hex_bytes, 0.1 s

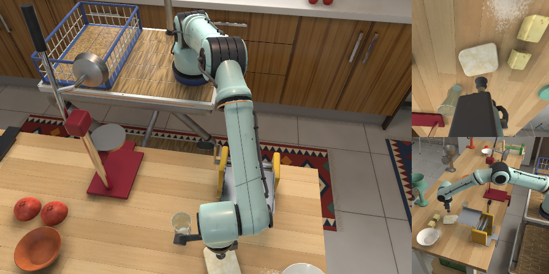R 33 794 279, 6 100 1, 22 0 -98, 40. Camera 880, -1 76 65, 100 1 0

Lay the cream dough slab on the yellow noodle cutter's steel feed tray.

7FF805809800800800000
